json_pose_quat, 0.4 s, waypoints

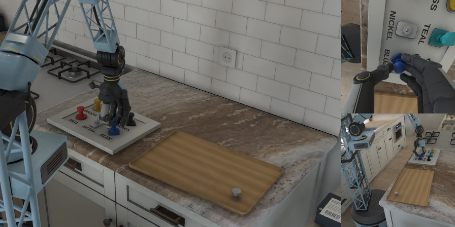R 667 -43 984, 0 0 -100, 98 -22 0, 27, tips 0 -23 176, 30 16 177, 0 27 179, -30 17 177. Camera -863 -718 1913, 85 25 -47, 29 -96 2
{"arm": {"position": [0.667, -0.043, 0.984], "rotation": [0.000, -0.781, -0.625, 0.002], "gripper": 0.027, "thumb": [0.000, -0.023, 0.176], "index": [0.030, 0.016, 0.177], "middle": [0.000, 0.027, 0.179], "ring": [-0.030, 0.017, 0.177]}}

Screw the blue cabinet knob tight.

{"arm": {"position": [0.667, -0.041, 0.983], "rotation": [-0.002, -0.974, -0.227, 0.004], "gripper": 0.012, "thumb": [0.000, -0.013, 0.173], "index": [0.030, 0.016, 0.176], "middle": [0.000, 0.015, 0.176], "ring": [-0.030, 0.016, 0.177]}}
